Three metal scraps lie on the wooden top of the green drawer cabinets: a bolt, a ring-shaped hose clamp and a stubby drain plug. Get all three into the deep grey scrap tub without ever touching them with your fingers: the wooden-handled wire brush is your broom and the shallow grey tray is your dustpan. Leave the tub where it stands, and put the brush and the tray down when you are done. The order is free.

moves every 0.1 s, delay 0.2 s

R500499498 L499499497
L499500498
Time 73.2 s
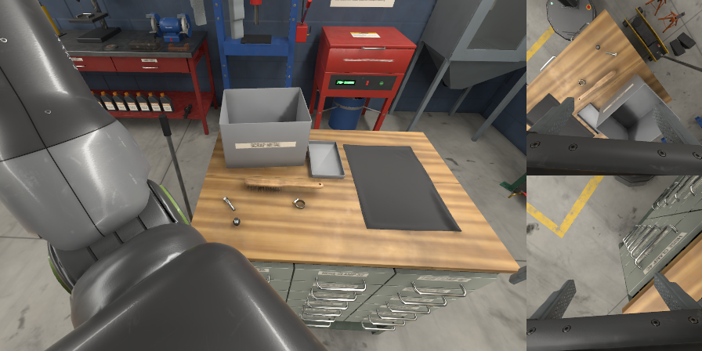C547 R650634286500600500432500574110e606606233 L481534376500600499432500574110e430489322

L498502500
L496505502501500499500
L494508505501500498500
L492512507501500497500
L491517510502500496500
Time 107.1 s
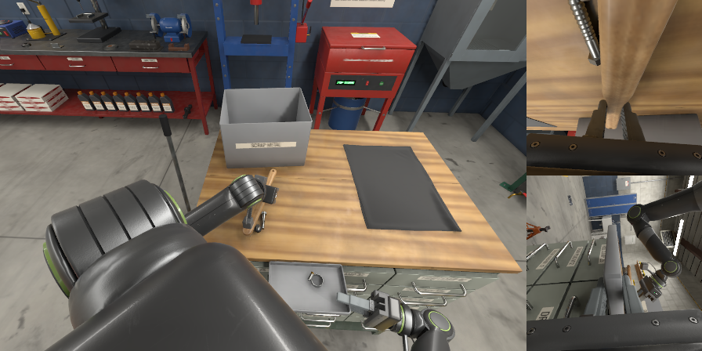C547 R548660295405501530499400501020e558635223 L507649372522575563406500533019e437632302

L511498494
hold
hold
hold
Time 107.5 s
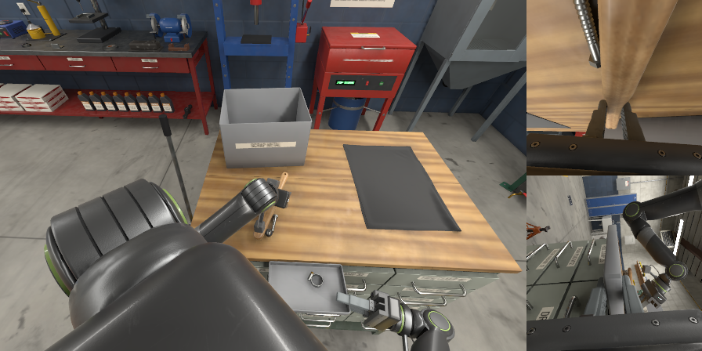C547 R548660295405501530499400501020e558635223 L514649370525575562407500537019e443635299

L508499496501505500500
L516499492501510500500
L523499489500513500500
L527499487500515500500
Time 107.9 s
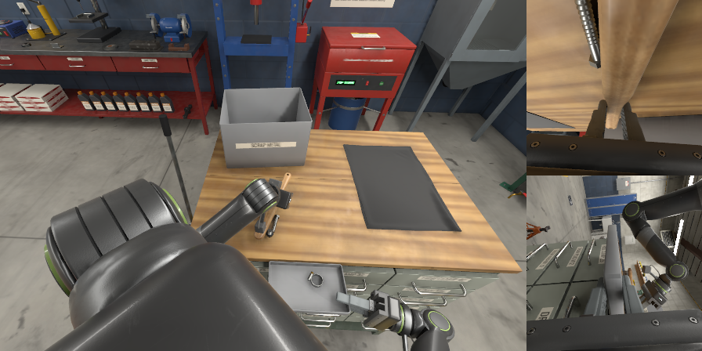C547 R548660295405501530499400501020e558635223 L517649368529574560410500543019e444636298

L527499484500517500500
L526499482500517500500
L525499480500517500500
L524498479500517500500
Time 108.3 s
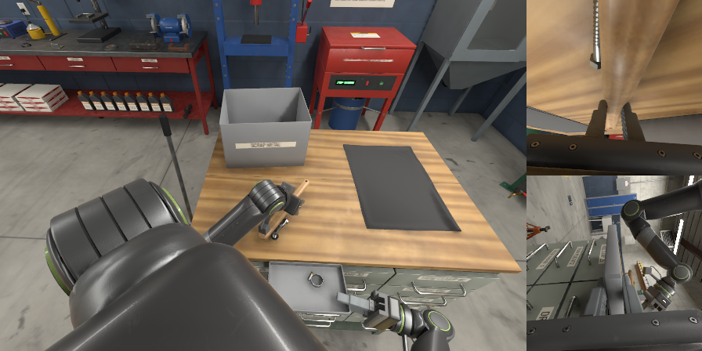C547 R548660295405501530499400501020e558635223 L529650362543574551423500564019e450638296

L522498477500517500500
L521499476500517500500
L519499475500517500500
L518499473499517500500
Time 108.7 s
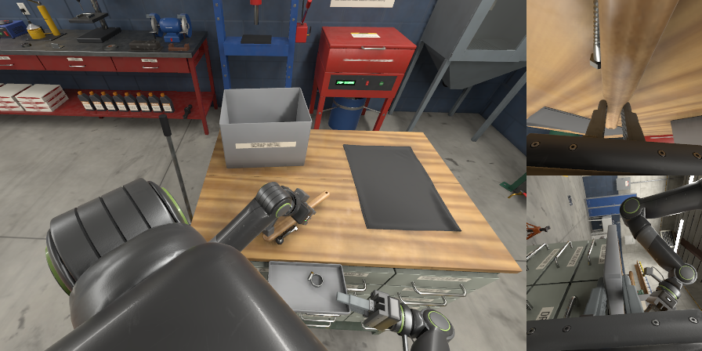C547 R548660295405501530499400501020e558635223 L539649353555574538443499582019e456640293

L516499471500517499500
L515499470500518500500
L513499468500517500500
L511499467500517500500
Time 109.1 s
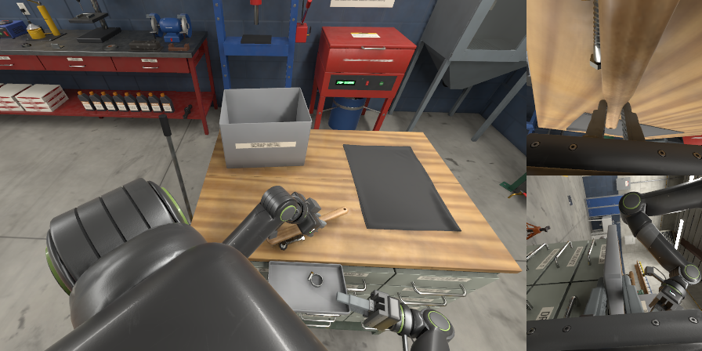C547 R548660295405501530499400501020e558635223 L547649341563574522467500594019e461641288

L509499465500517500500
L507499464499516500500
L504499465499515500500
L502499466500514500500
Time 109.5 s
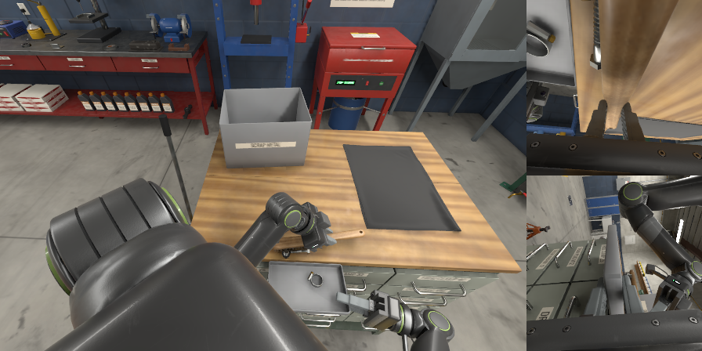C547 R548660295405501530499400501020e558635223 L551649327567574505492500600019e466642280

L501499471500511500500
L500499478500508500500
L499500487500505500500
hold
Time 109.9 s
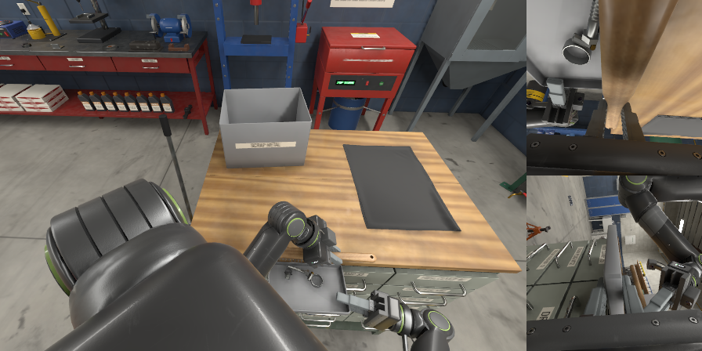C547 R548660295405501530499400501020e558635224 L552649314567574494510500599019e470642271

hold
hold
L498499513
L496499528
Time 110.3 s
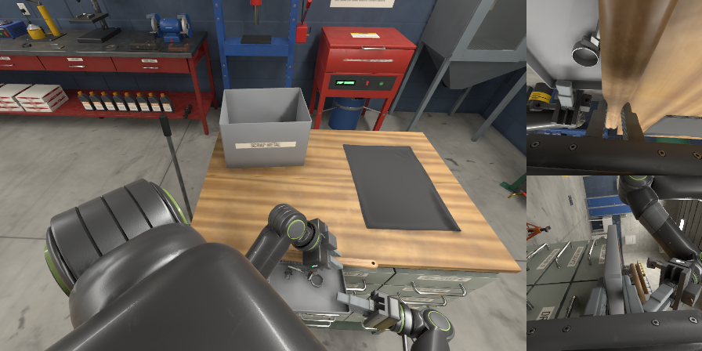C547 R548660295405501530499400501020e558635223 L552649314566574492511500599019e470642270

L491499541
L487499548
L484499550500499500500
L482498548
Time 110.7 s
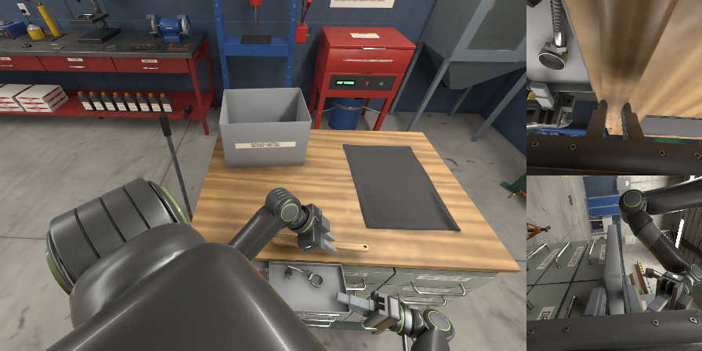C547 R548660295405501530499400501020e558635223 L548650330566574492512500599019e459640295

L481498547
L481498547
L480499547
L480499547501499500500
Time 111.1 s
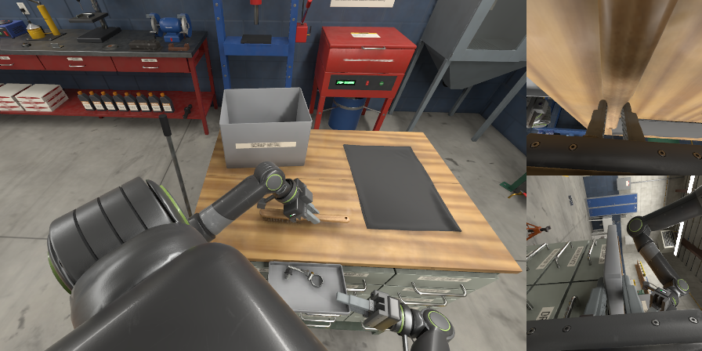C547 R548660295405501530499400501020e558635223 L540649352566574492511501599019e445629318

L481499546
L481499543
L485499534
L490500523500499500529
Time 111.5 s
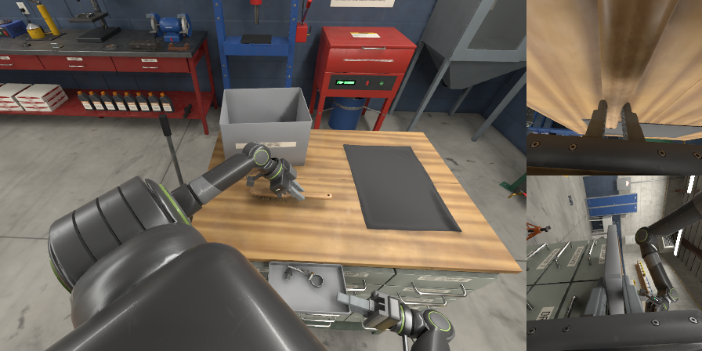C547 R548660295405501530499400501020e558635223 L532649373567574493510500599019e439618330

L496499511
hold
hold
hold
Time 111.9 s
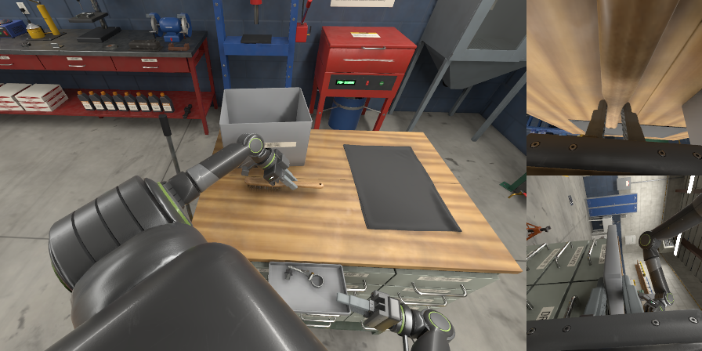C547 R548660294405501530499400501020e558635223 L529650380567574493510501600021e439615334

L499499498
hold
hold
hold
hold
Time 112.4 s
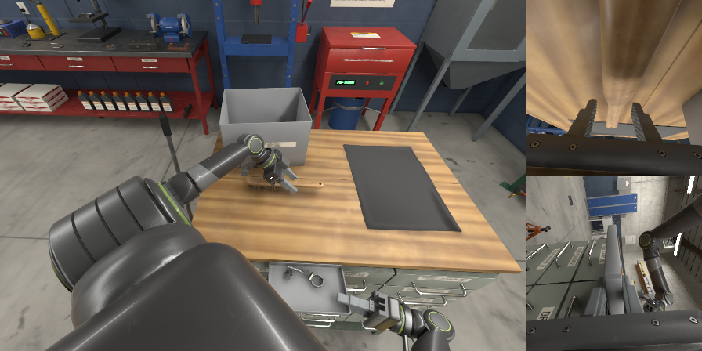C547 R548660295405501530499400501020e558636223 L529650380567574493509500600048e439615334

L500499498
hold
L500499497
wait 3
R499499492 L500486499
R500497486 L500474499501500500478
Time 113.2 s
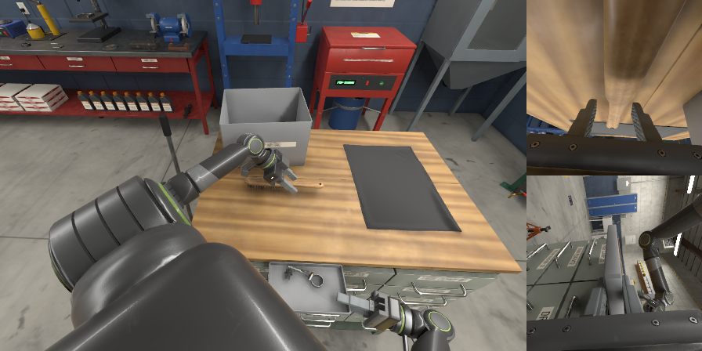C547 R548660295405501530499400501020e558636223 L529650379567574493509500600048e439615333

R503491487501502501500 L501468498501499500500
R507483492501503502500 L503468498500497500500
R513477500501504502500 L510472499500492500500
R518473509501505501500 L518479499500487500500
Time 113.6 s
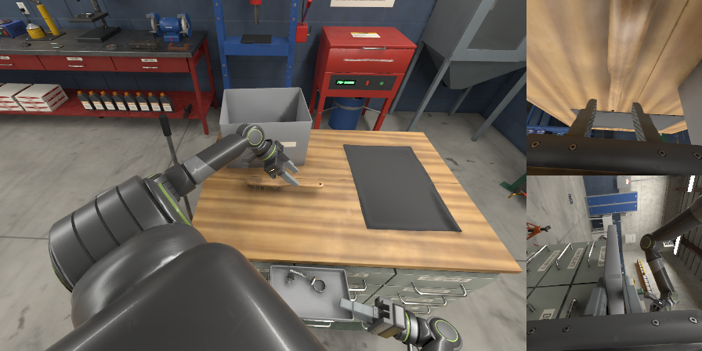C547 R549657290405501533499400501020e556637218 L530637380567574495507500600046e436610338

R521473514500506501500 L524483499500484500500
R522475516500506502500 L526483498500483499500
R522476517501506502500 L525484495500483500500
R522477518501507501500 L525484494499483500500
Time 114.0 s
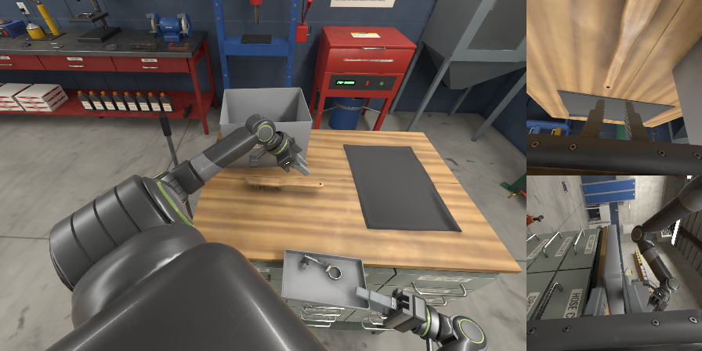C547 R558646296409500541500400501020e561637219 L539629380566574511484500599026e444613338

R522478519501508501500 L525483494499483500500
R522479520501507502500 L524483493500483500500
R522480521501507502500 L524483492500483501500
R523481522500508501500 L524483491500483501500
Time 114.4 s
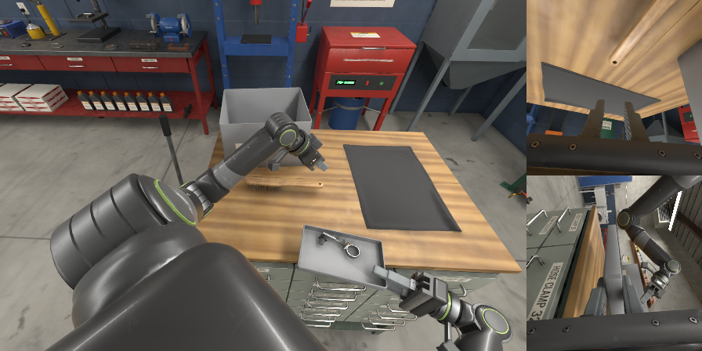C547 R568637306414499550501400501020e568634222 L550622378561575527459501591026e461620336

R523482523500509501500 L524482490500483501500
R522484524501509500500 L523483489500484501500
R522486525501509500500 L520484489500484501500
R523487526501510501500 L517487489500485501500
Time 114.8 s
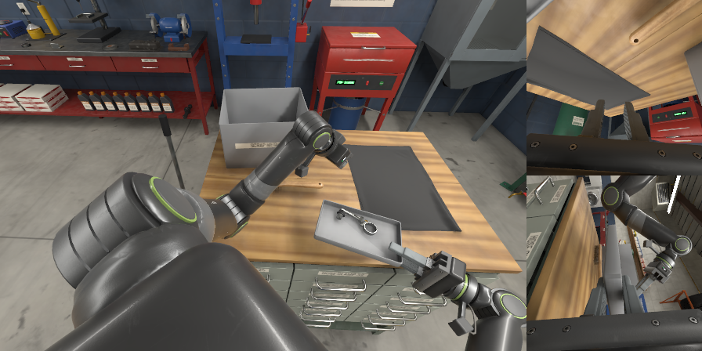C547 R578630317421499561502400501020e574630226 L561615374551576541437501578026e485624329

R523490527501511500500 L512494492500488501500
R522493527501511500500 L506499494500492501500
R519497526501511500500 L501500497500496501500
R516500524500510499500
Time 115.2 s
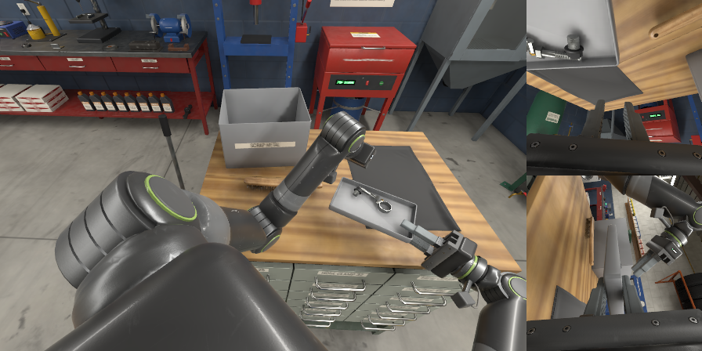C547 R588626330432499573502400501020e580625232 L566612371542577549424500565026e500624321

R510501518500508499500 L499500499
R505502510501506499500
R502501503
hold
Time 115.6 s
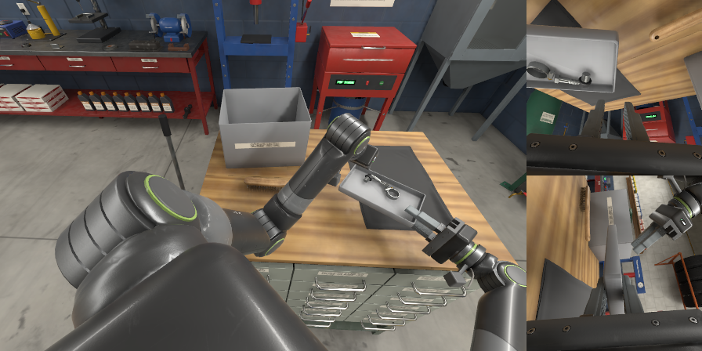C547 R594627338442501581500400501020e581623235 L566613371541577549423500564026e501625320

hold
hold
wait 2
R498498498502500501500 L499498499
R498498497
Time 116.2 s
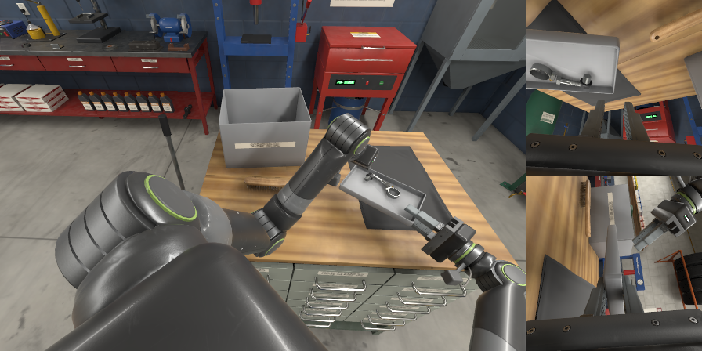C547 R594627339442501581500400501020e581623235 L566613371541577549423500564026e501625320

hold
L499499498
hold
hold
L499510499
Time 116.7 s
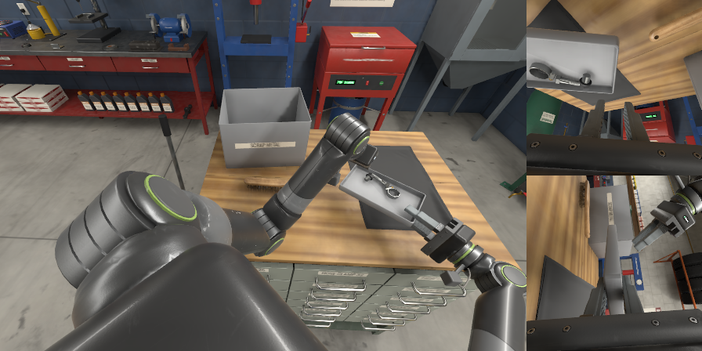C547 R594627338442500581500400500020e581623235 L566613371541577549423500564026e500624320

L499522499
L499525498
L499522498
L500517498
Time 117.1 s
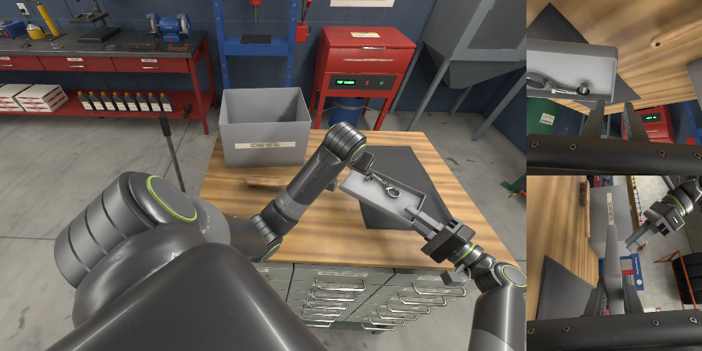C547 R594627338442500581500400500020e581623235 L566620371541577549423500564026e498628316

L500512498
L499506499
L499501499
hold
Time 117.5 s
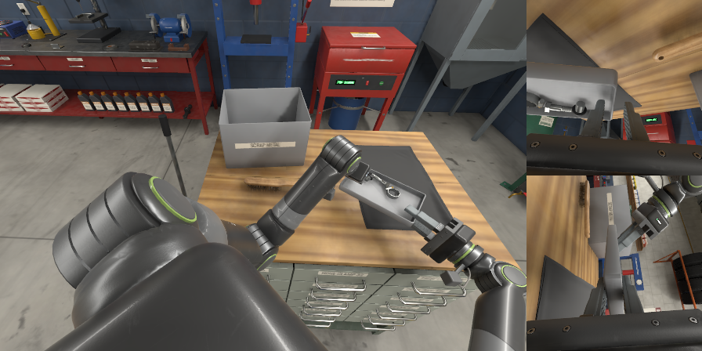C547 R594627338442500581500400500020e581623235 L566626371541577549423500564026e496630313

L499499498500500500474
hold
hold
hold
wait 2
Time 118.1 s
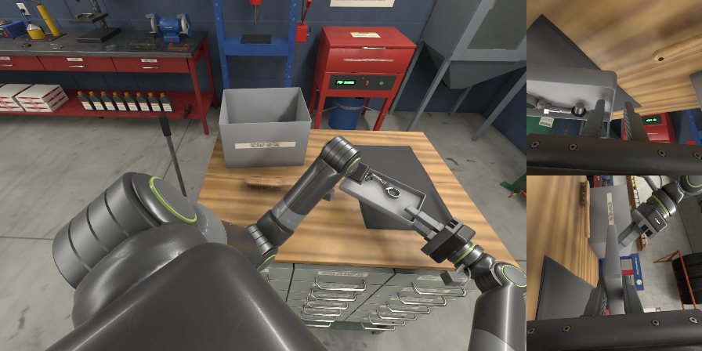C547 R594627338442500581500400500020e581623235 L566626371541577549423500564021e496630313

hold
hold
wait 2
R500499497500500500532
hold
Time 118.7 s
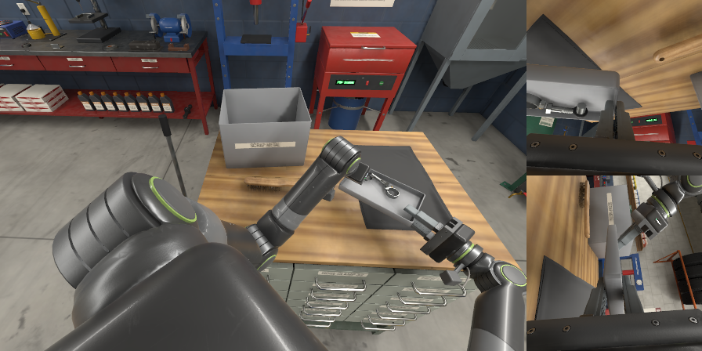C547 R594627339442500581500400500020e581623235 L566626371541577549423500564002e496630312

hold
hold
hold
R500499498
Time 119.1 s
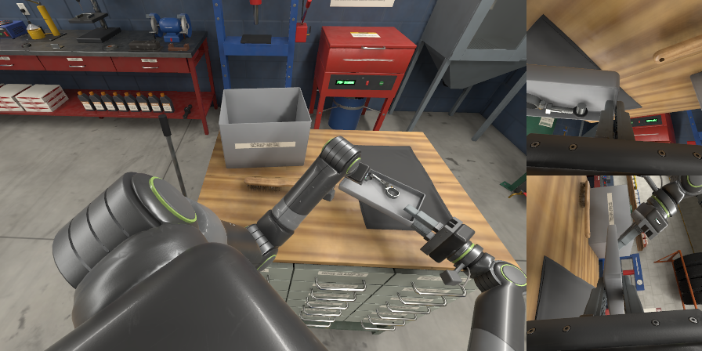C547 R594627338442500581500400500030e581623235 L566627371541577549423500564002e496630312

hold
hold
R502499493
R508499485
